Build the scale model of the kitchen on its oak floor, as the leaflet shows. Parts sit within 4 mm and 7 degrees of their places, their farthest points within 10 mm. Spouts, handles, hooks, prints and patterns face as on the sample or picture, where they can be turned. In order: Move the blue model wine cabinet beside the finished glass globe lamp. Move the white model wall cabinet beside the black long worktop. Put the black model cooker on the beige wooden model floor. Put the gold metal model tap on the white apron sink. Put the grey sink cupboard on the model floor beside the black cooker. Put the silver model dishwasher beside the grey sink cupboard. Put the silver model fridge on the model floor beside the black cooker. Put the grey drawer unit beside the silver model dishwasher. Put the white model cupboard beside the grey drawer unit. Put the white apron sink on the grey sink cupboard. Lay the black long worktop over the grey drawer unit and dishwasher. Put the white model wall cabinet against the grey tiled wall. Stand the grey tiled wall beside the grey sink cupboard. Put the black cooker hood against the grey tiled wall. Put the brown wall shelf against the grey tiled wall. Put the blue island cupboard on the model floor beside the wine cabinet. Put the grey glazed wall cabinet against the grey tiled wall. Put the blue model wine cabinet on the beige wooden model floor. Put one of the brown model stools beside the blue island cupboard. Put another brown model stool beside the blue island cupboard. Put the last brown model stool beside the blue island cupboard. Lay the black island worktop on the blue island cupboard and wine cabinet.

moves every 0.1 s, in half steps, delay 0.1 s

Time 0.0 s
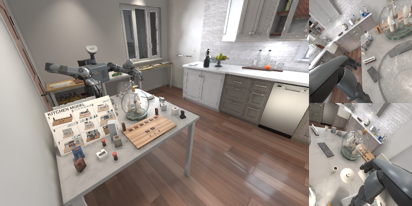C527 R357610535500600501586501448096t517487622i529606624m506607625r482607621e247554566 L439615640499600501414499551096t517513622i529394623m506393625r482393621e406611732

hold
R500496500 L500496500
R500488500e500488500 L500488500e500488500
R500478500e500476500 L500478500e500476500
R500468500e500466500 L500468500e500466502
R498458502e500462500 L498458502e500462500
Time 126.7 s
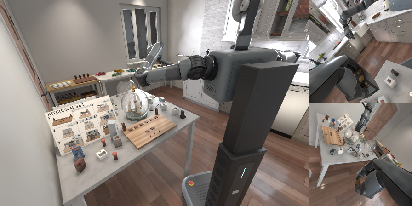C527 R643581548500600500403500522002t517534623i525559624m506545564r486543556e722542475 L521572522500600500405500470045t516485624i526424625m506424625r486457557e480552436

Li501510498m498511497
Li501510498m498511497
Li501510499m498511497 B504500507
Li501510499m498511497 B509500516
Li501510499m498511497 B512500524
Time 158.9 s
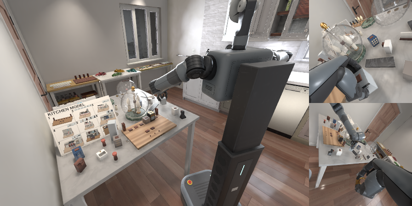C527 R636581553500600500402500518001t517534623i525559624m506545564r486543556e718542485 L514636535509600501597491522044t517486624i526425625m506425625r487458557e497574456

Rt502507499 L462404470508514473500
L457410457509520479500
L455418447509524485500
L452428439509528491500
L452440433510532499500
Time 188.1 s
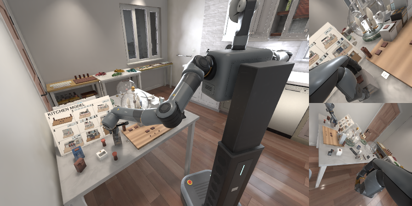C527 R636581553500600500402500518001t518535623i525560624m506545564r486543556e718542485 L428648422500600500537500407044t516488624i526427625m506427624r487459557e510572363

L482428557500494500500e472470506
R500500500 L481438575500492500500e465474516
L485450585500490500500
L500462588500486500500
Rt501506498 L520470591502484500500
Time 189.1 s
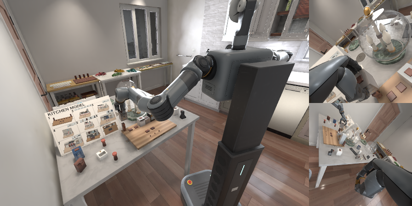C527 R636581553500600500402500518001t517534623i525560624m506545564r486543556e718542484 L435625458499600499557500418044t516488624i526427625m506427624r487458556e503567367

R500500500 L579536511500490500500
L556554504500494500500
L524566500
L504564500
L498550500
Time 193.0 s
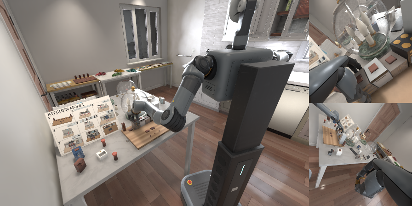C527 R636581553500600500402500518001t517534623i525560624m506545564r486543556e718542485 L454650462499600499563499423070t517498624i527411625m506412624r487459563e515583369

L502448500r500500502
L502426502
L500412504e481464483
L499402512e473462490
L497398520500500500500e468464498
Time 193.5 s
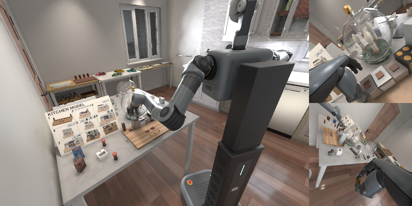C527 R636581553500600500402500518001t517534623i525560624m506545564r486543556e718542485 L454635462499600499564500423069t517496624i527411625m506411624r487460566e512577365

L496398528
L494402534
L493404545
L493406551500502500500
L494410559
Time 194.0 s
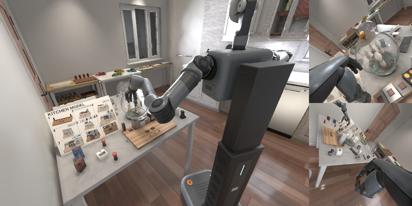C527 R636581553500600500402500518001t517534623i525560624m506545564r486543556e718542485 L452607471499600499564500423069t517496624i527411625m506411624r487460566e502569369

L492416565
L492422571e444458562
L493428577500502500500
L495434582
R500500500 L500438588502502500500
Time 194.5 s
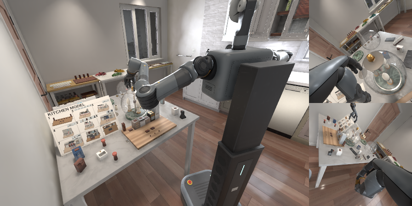C527 R636581553500600500402500518001t517534623i525560624m506545564r486543556e718542484 L450585489499600498563499422069t517496624i527411625m506411624r487460566e487559385

L504442592502504500500
L506448592
L510454590502502500500
L513460585
L519466585502502500500
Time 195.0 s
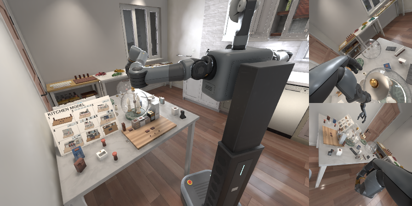C527 R636581553500600500402500518001t517534623i525560624m506545564r486543556e718542484 L451570514499600498561499421069t517496624i527411625m506411624r487460566e477541406

L530472590502504498500
Rt500506499i499493498 L550478589502506498500
L569484584502506500500
R502500500 L584494563502506502500
L597504538502506502500
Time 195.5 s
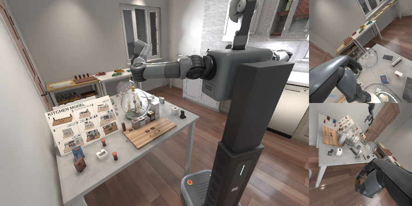C527 R636581553500600500402500518002t516534624i525559624m506545564r486543556e718542485 L461563537500600498558499419069t517496624i527411625m506411624r487460566e477543431

L603514512502504500500
L602524492502504498500
L597534476
Rt502507498 L592538468500504500500
L588542462500504500500
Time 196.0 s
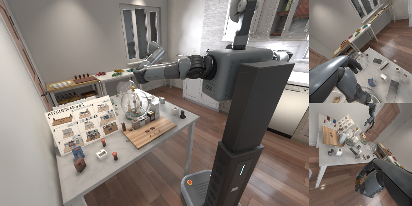C527 R636581553500600500402500518001t516534624i525559624m506545564r486543556e718542484 L489567540500600500555500416069t517496624i527411625m506411624r487460566e478549436

R500500500 L586548459
L581554455498502498500
L577558453498504498500
L571564453
L565568454500502500500
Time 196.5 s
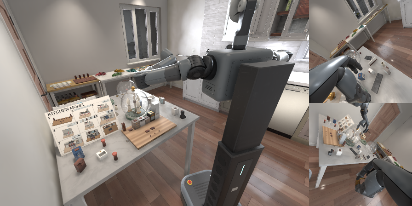C527 R636581553500600500402500518001t516534624i525559625m506545564r486543556e718542485 L512581528500600500552500415069t517496624i527411625m506411624r487460566e479555431

L561574456e505526484
L557580456
L550584461
L544590465500502500500
L536596470
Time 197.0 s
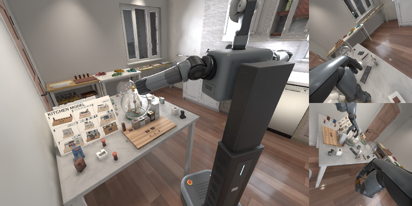C527 R636581553500600500402500518001t516534624i525559625m506545564r486543556e718542485 L528602516499600500552501414069t517496624i527411625m506411624r487460566e481564426

L530600474498502498500
Rt503507498 L521598481e515536485
L513596485500500500500e515530487
L509580491
L504560496
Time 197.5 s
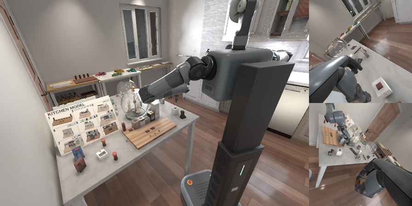C527 R636581553500600500402500518001t517534624i525559625m506545564r486543556e718542485 L536628510500600500551500414069t517496624i527411625m506411624r487460566e486575422

L502540498
L500522498
L500510498
L500504500
L500502500
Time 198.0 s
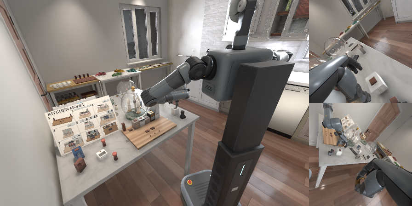C527 R636581553500600500402500518001t517534624i525559625m506545564r486543556e718542484 L537638509500600500551500414069t517496624i527411625m506411624r487460566e488579421

hold
hold
L513514511500502500500
L525532520
L521548517500502500500
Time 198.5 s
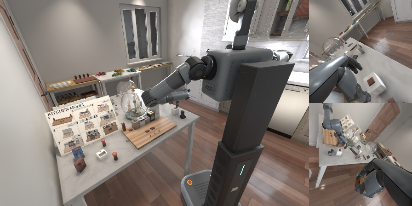C527 R636581553500600500402500518001t517534624i525559625m506545564r486543556e718542485 L538641511500600500550500413069t517496624i527411625m506411624r487460566e489580422

L510554507e515518509
L502546502
L498532498
L498520498
L500510500
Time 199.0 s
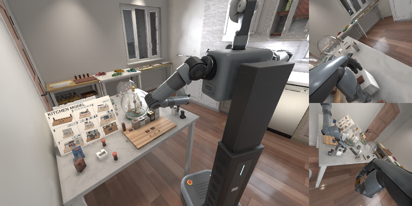C527 R636581553500600500402500518001t517534624i525559625m506545564r486543556e718542485 L540652512500600500549500413069t517496624i527411625m506411624r487460566e493585424

hold
hold
hold
L500500498
Lt500498500i500502500m500503500
Lt500496500i500504500m500505500
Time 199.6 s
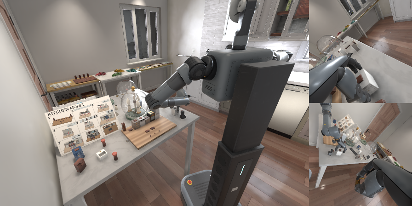C527 R636581553500600500402500518001t517534624i525559625m506545564r486543556e718542485 L541653513500600500549500413069t517496624i527411625m506411624r487460566e493586424

Lt500496500m500505500
Lt500496500i500504500m500505500
Lt500496500i500504500m500505500
Lt500496500i500504500m500505500
Lt500496500i500504500m500505500
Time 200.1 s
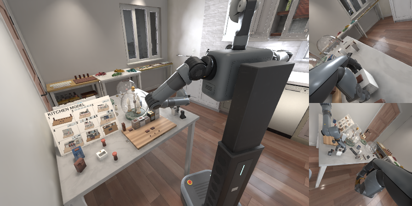C527 R636581553500600500402500518001t517534624i525559625m506545564r486543556e718542485 L541653512500600500549500413057t517491624i527416625m506418624r487460566e494586424

Lt500496500i500505500m500505500
Lt500496500i500505500m500505500
Lt500501500i500505500m500502500
Lt500501500i499505500m500499500
Lt500497500i500502500m500502500
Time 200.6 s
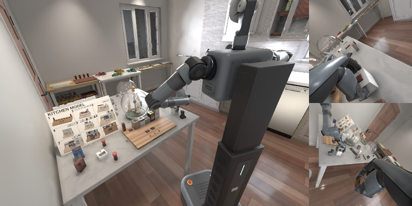C527 R636581553500600500402500518001t517534624i525559625m506545564r486543556e718542485 L541653512500600500549500413048t517488624i526423625m506424625r487460566e494586424

Lt501487499i500504499m500506499r500500498
Lt501478497i499508498m500509497r500500497
Lt502477496i499510498m500510497
Lt502477496i499511498m500511497r500500497
Lr500500497
hold
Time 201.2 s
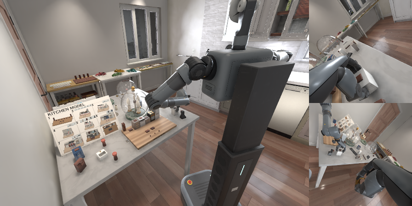C527 R636581553500600500402500518001t517534624i525559625m506545564r486543556e718542485 L541653512500600500549500413044t517486624i526425625m506425624r487460563e494586424

Lr500500497
L500496500
L500476500
L500452502i499511498r500499498
L498430502e482476505
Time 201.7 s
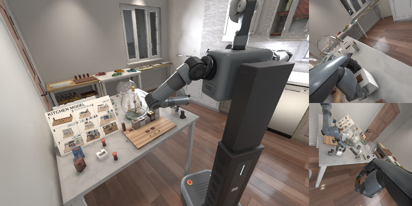C527 R636581553500600500402500518001t517534624i525559625m506545564r486543556e718542485 L541653512500600500549500413044t517486624i526425625m506425624r487460559e493585424

L496414502e478470507
L494404502r500499499e477468509
L488396505e477466509
L482394507e477462509
L477396509e479458509
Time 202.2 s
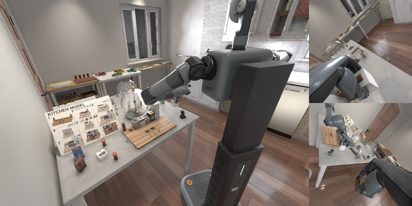C527 R636581553500600500402500518001t517534624i525559625m506545564r486543556e718542485 L539628513500600500549500413044t517486624i526425625m506425624r487458557e487577426

L471398512e479456509
L467400512500498500500e478454507
L459402515
L451408515
L445412513
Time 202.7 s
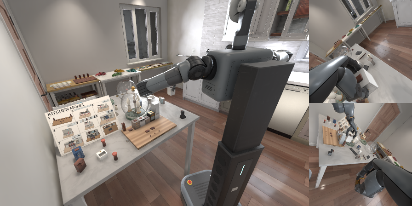C527 R636581553500600500402500518001t517534624i525559625m506545564r486543556e718542485 L531603516500600500550500413044t517486624i526425625m506425624r487458557e481565427

L439416514500498500500
L431422512
L423426511500496500500
L416434507
L412440504500498502500
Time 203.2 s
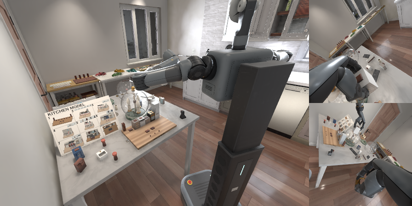C527 R636581553500600500402500518001t517534624i525559625m506545564r486543556e718542484 L512578520500600500552500414044t517486624i526425625m506425624r487458557e477553423

L408448496500496502500
L403454488e498472462
L402464478500496502500e499480456
L404472470500496502500
L407482460500496500500
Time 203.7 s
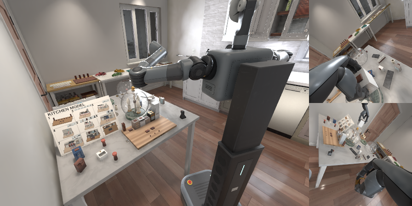C527 R636581553500600500402500518001t517534624i525559625m506545564r486543556e718542484 L486565518500600500554500416044t517486624i526425625m506425624r487458557e476545413

L409490450500496500500
L414502437500496502500
L423510429500494502500
L433518420
L441526416498496502500
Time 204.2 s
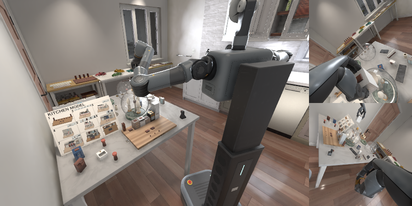C527 R636581553500600500402500518001t517534624i525559625m506545564r486543556e718542485 L462564503500600500557500418044t517486624i526425625m506425624r487458557e480555401

L450534413498496502500
L460542412498496500500e540546441
L469552414498496500500e544540441
L473558418
L479566421498498500500
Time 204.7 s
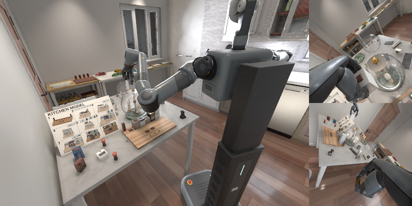C527 R636581553500600500402500518001t517534624i525559625m506545564r486543556e718542485 L450572481500600500560500420044t517486624i526425625m506425624r487458557e490568385

L485572427
L490578433498498500500
L490584438
L493590444498498500500
L495594452
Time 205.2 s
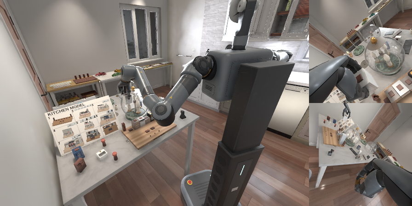C527 R636581553500600500402500518001t517534624i525559625m506545564r486543556e718542485 L445595459500600499561499421044t517486624i526425625m506425624r487458557e507579372

L498598462500498500500
L498602470
L499604478
L499602484
L499592490
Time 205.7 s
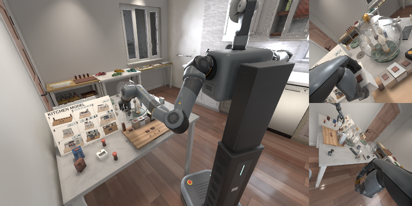C527 R636581553500600500402500518001t517534624i525559625m506545564r486543556e718542485 L444622450500600499562499422044t517486624i526425625m506425624r487458557e520585367

L500580494
L500560498
L502542498
L500524500
L500516500
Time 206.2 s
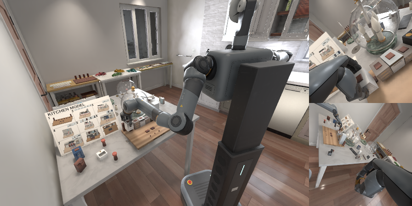C527 R636581553500600500402500518001t517534624i525559625m506545564r486543556e718542485 L444642448500600499562499421044t517486624i526425625m506425624r487458557e524590369

hold
L500502500
L500502500
hold
hold
L499504514
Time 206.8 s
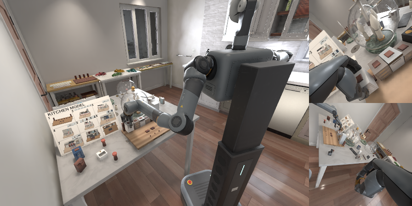C527 R636581553500600500402500518001t517534624i525559625m506545564r486543556e718542485 L444644448500600499562499421044t517486624i526425625m506425624r487458557e525590370

L500506528500500498500
L498506530502500496500
L497502522
L501504510
L502506502
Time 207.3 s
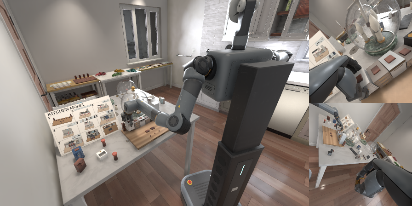C527 R636581553500600500402500518001t517534624i525559625m506545564r486543556e718542485 L444646454502600500562499421044t517486624i526425625m506425624r487458557e523592373

L502514498
L500520498
Rt501506498i499493497 L498518500
L500516500
hold
